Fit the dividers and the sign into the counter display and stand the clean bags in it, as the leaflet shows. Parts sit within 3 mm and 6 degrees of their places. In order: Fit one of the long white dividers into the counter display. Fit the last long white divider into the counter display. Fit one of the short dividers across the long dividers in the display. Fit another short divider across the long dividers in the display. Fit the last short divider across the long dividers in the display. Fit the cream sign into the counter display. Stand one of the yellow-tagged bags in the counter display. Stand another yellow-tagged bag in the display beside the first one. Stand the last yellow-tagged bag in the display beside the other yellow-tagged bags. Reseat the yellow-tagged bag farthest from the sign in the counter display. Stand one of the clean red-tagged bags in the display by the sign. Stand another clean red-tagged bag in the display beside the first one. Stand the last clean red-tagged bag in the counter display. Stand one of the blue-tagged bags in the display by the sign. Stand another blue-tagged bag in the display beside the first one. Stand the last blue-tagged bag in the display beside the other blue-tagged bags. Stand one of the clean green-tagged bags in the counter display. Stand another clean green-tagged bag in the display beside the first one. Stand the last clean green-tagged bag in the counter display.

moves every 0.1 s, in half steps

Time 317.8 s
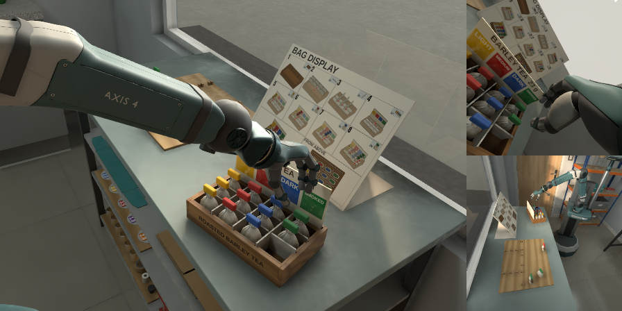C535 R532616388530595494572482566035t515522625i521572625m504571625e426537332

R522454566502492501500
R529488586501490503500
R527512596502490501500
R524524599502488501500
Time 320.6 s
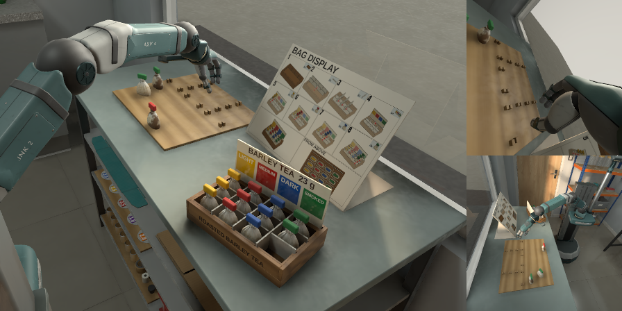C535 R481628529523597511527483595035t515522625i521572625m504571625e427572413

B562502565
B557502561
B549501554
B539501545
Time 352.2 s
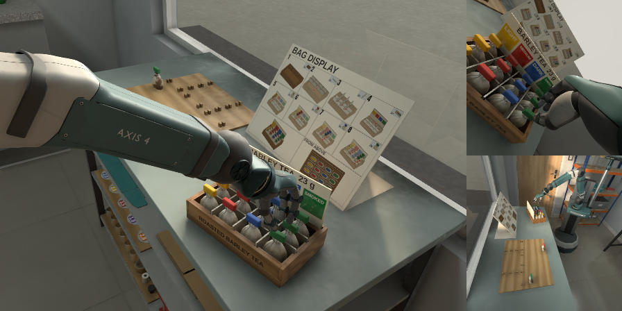C535 R525630381519598494568491573016t515532624i521562625m504562625e434538317

R502546505
R501536503500500500500
R500524500
R498512499
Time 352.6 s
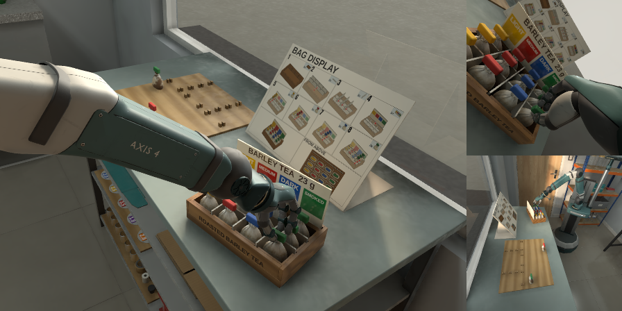C535 R525638381519598494568492573016t515532624i521562625m504562625e437540319

hold
hold
Rt500504500i500496500m501495500
hold
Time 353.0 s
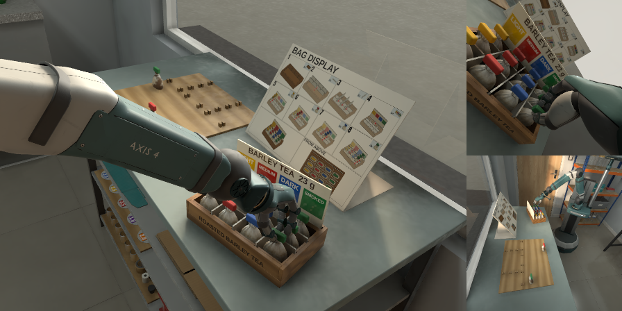C535 R525638381519598494568491573012t515533624i521560625m504560625e437540319

Rm500495500
Rt500504500i500496500m500495500
Rt500499500i500496500m500501500
Rt499500500i500499500m500499500
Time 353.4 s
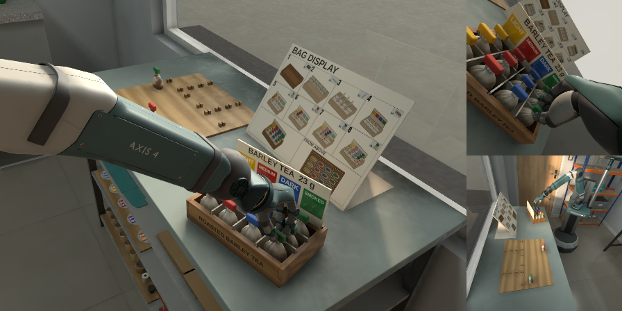C535 R525638381519598494568491573009t515533625i521557626m504558625e437540319

Rt500505498i500499499m500499499
Rt501510497i500497498m500497499
Rt501512496i500495498m500496498
Rt501510497
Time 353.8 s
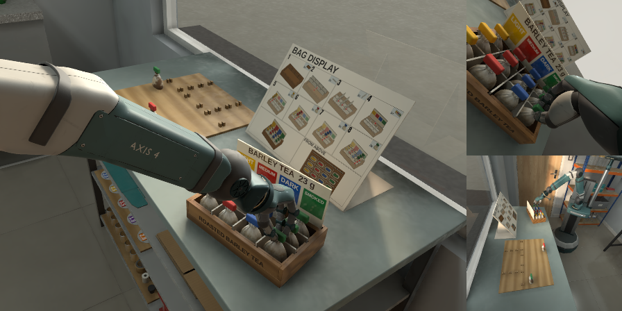C535 R525638381519598494568491573007t515536624i521557625m504557625e437540319

hold
Ri499494498
hold
R500498500
R500488500
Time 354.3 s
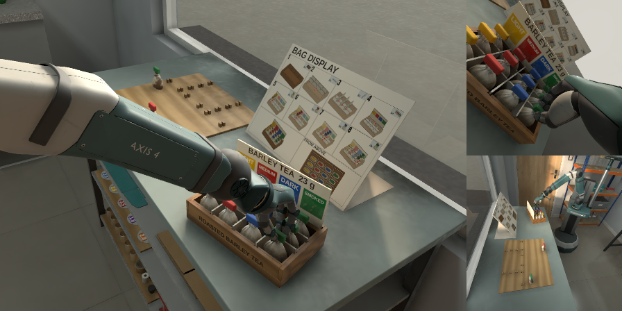C535 R525638381519598494568491573007t515535624i521557625m504557625e437540319

R500476500
R500470500
R500468500
R500468500
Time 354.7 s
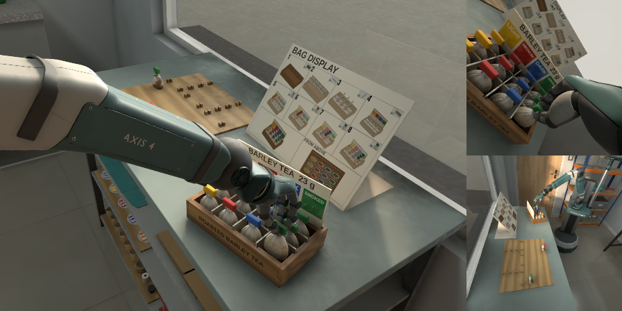C535 R525632381519598494568491573007t515535624i521557625m504557625e435539317

R500468500
R499466497499500502500
R498470495498500504500
R500480496
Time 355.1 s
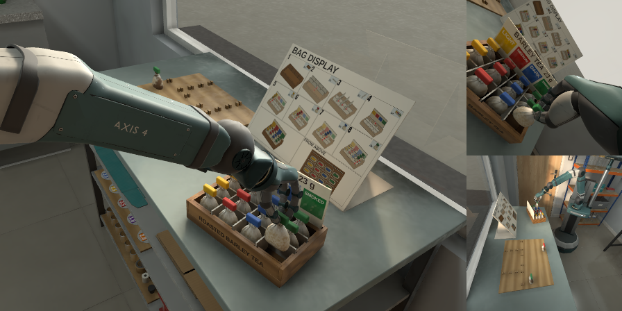C535 R525626381518598493568493573007t515535624i521557625m504557625e433538316

R501492498499500502500
hold
hold
R498518499498498499500
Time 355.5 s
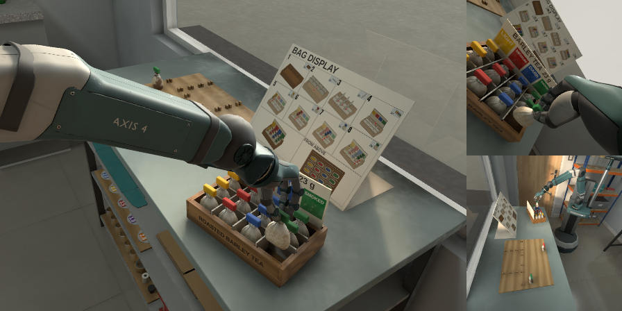C535 R525625380517598493569493572007t515535624i521557625m504557625e432538315

R498536499497494497500
R498548499
R498550499
R500546500
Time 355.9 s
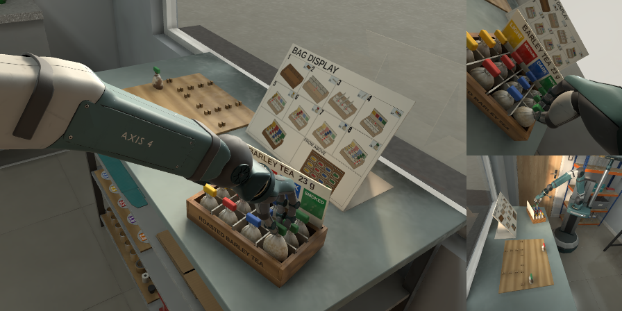C535 R525634380519598491567494574007t515535624i521557625m504557625e435539318

R500534500t500507498i500496498m500497499
R500520500t500502500i500499500m500499500
Rt500499500i500501500m500501500
Rt500497500i500503500m500503500
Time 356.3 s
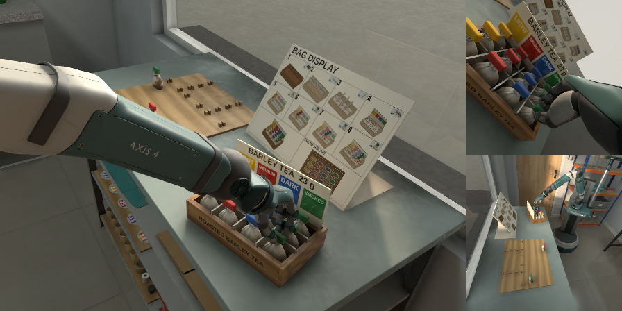C535 R525638380519598492567493574008t515534624i521558625m504558625e437540319

Rt500496500i500504500m500504500
hold
Ri500503500m500504500
Ri500502500
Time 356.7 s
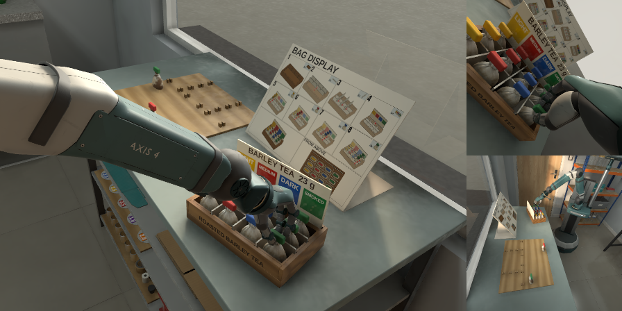C535 R525639380519598492567493574016t515531624i521562625m504562625e437540319

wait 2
Rt500499500
Ri500501500
hold
R498496499
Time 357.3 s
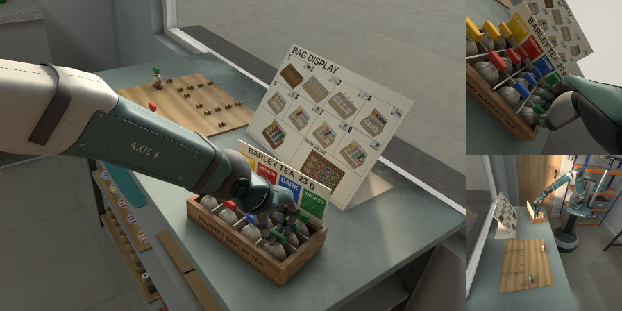C535 R525639380519598492567493574018t515530624i521564625m504564625e437540319

R497482503
R494462504500498500500
R494446504
R495440502
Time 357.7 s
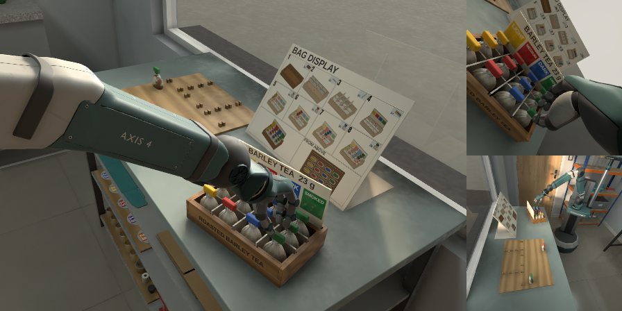C535 R524631381519598492566493575019t515530624i521564625m504564625e434539317

R495442502
R497454503
R497474501
hold
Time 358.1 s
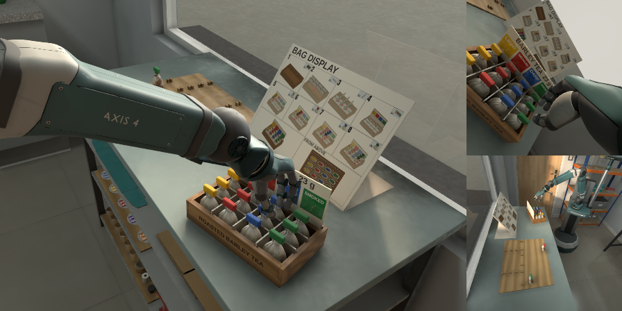C535 R523622381519598492566493575019t515530624i521564625m504564625e430537315

hold
hold
R497502518505500498500t500502500
R491504537510500498500t501506499i500497500m501498500
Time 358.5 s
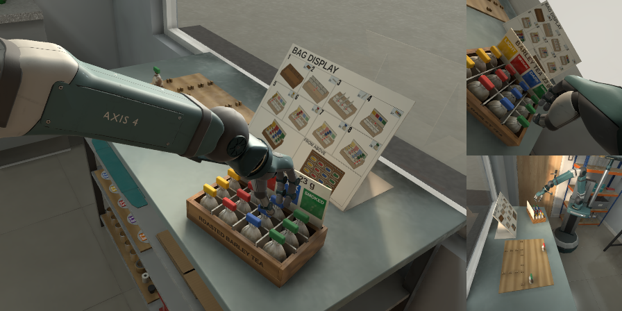C535 R523622384520598494566491575018t515531624i521564625m504564625e430537315

R482508560515500495500t500501500i500501500m501500500
R475510576522500494500t500504499i500498500m500498500
R468512586526498494500t500499500i501500500m499500500
R465512589528498496500t500504499i500497499m500498499
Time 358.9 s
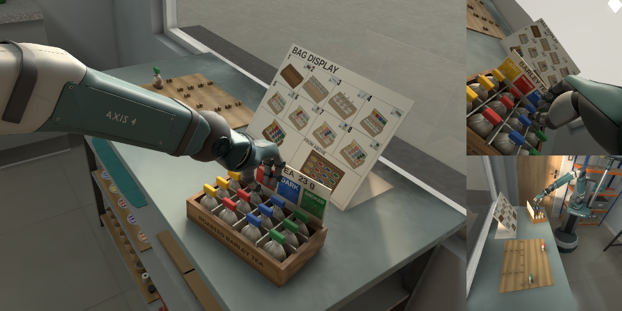C535 R518624400523597510565477573014t515534624i521562625m504562625e431538319

R460512590529498497500t500507498i500495499m500498499
R457512588529496497500t501508498i499495499m501497499
R454510585529496499500
R455510577526496500500t499493502i500503501m500501501
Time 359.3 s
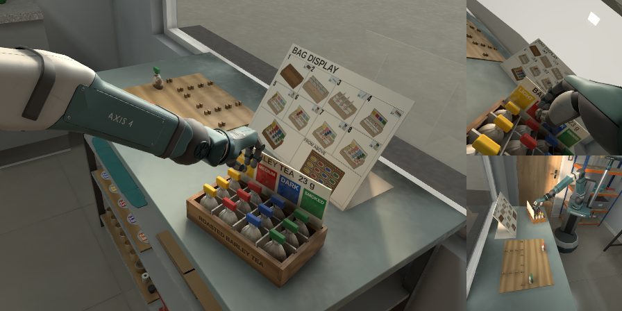C535 R509626419524592530563462568002t516541622i521557624m505559624e432540325

R465508559519496501500
R474506541513498501500
R484502522508498501500
hold
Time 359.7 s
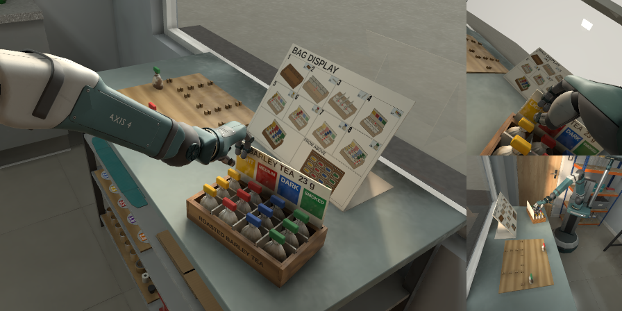C535 R505627427523590538562457565014t515532624i521561625m504561625e433542329

hold
hold
R499514502
R497528501
R497542501
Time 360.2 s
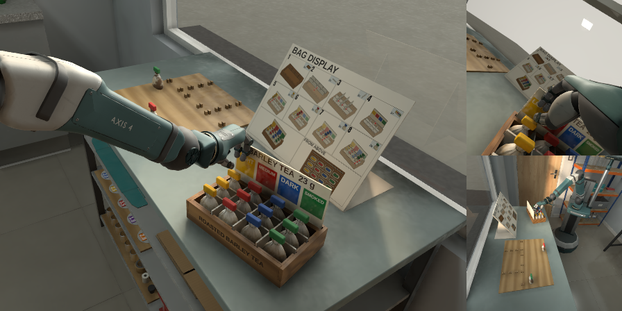C535 R504630427522590538562457565014t515532624i521561625m504561625e434542330

R497546501502500501500
R499538502
R500524500
R501512498
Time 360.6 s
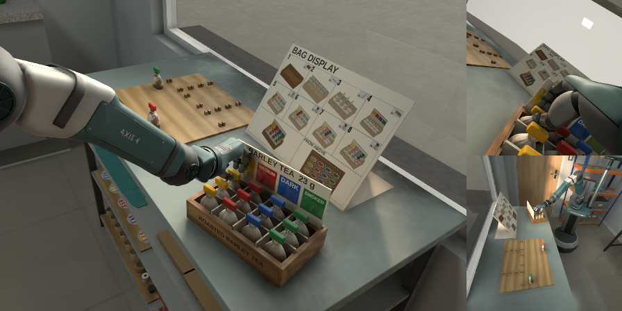C535 R504638427522589539562456565014t515532624i521561625m504561625e437545334

hold
R500500500
Rt500505500i500496500m500495500
hold
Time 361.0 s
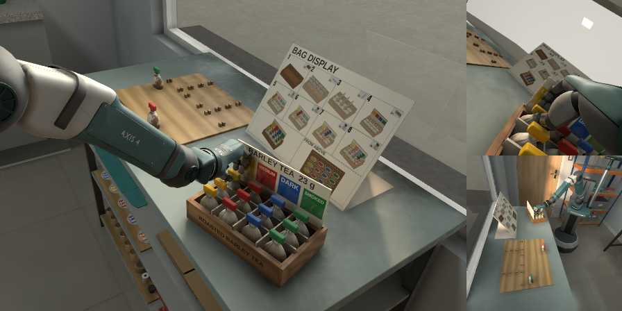C535 R504638427522589539562456565013t515533624i521561625m504561625e437545334

Ri500496500m500495500
Rt501502499i500499499m500500499
Rt501506498i500497499m500499499
Rt501510497i500495498m500498498
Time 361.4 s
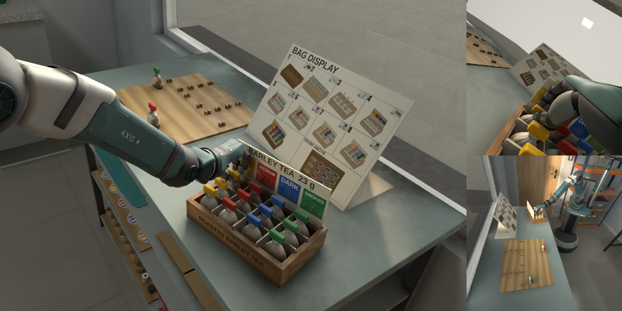C535 R504638427522589539562456565010t515534624i521559625m504559625e437545334

Rt501511497i500494498m500497499
Rm500496499
hold
hold
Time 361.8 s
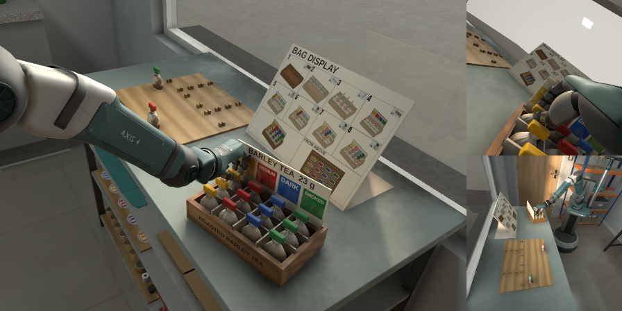C535 R504638427522589539562456565008t515535624i521559625m504558625e437545334

R500490500
R500478500
R500470500
R501470498
